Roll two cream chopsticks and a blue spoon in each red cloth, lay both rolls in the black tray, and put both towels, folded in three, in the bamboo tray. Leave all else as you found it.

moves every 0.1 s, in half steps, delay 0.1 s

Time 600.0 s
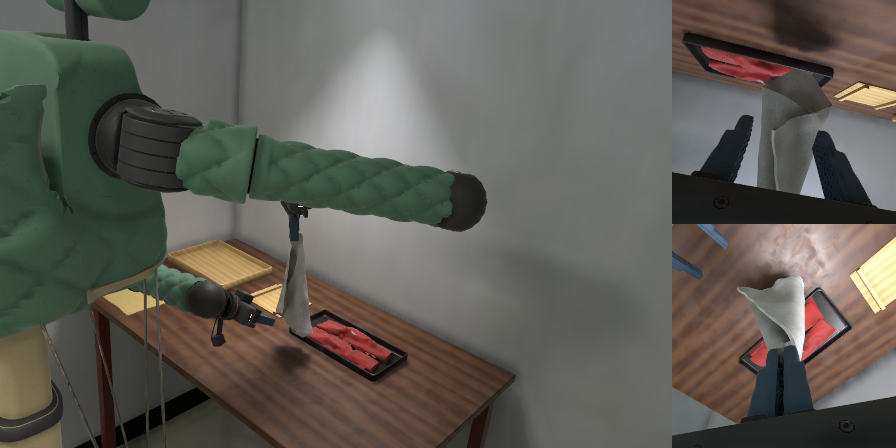C520 R487646607507600507468495594003e564578509 L472691580555553565424500565055e351680630

L525490514504484498500
L528492520504480496493e523518457
L526494525504478496500e510526439
L520496531505478497497e502526437
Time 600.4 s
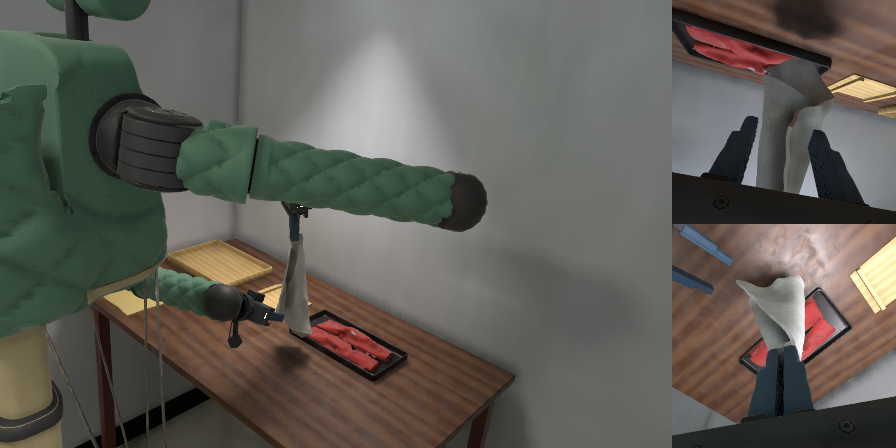C520 R487646607507600507468495594003e564578509 L479690583547550573416500554047e356683623

L516496532505480497500e501522439
L512500534504486498500e496520446
L511502532502492499500e489516456
L507504528e489512468
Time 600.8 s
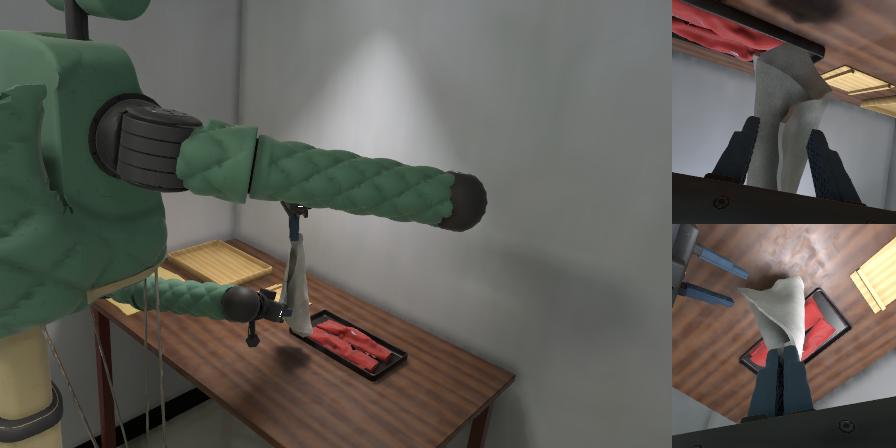C520 R487646607507600507468495594003e564578509 L483690591538547580410500543044e355688610

L505504520e494504487
L502504513
L501498506
hold
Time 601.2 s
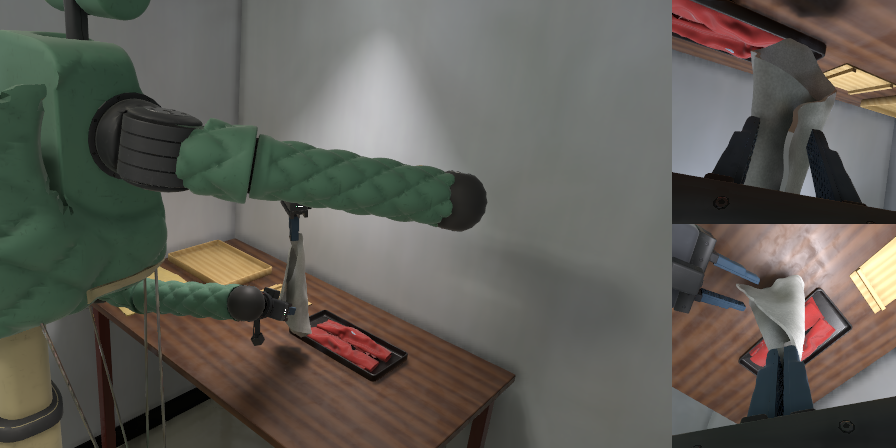C520 R487646607507600507468495594003e564578509 L484692595537547580409500542044e353690606

hold
hold
hold
L496498500500500500491
hold
